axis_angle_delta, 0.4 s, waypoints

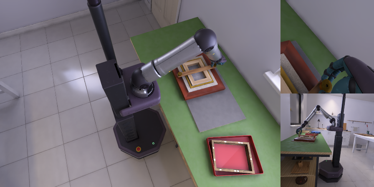R 651 79 917, 0 1 -100, 95 30 0, 21, tips 16 28 124, 24 63 125, 6 65 126, -10 42 56, -22 41 51. Base. Camera -83 -459 1989, 12 43 -90, 94 -35 -4

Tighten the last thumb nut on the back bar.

position: -0.1 -0.2 -0.2; rotation: -0.03 0.02 -1.00 23.6; gripper: 0.6; thumb: 0.2 1.6 -0.5; index: -0.2 -1.0 -0.3; middle: 0.0 -1.3 -0.5; ring: 0.0 0.0 0.0; little: 0.1 0.0 0.0
base: 0.0 0.0 0.0
